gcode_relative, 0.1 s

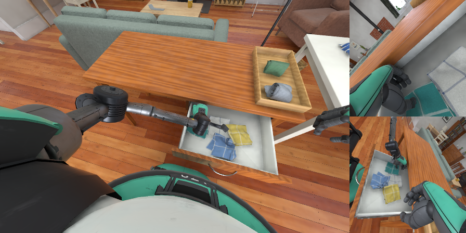R 353 -378 935, -1 -4 -100, 48 87 -4, 23, tips 15 28 124, 21 66 126, 4 66 126, -12 66 121, -27 68 110. L 475 -19 686, 21 8 -97, -98 0 -21, 33, tips 15 -23 124, 21 -71 125, 4 -71 125, -13 -72 122, -27 -74 109. Base. Head 15 54. Camera 122 19 1278, 46 15 -87, 26 -97 -3

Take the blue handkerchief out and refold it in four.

T1 G91 G1 X0.0 Y0.0 Z0.0 A0.0 B0.0 C0.0 S23.3
T2 G91 G1 X-6.0 Y-0.2 Z6.5 A-0.3 B0.8 C0.0 S33.4
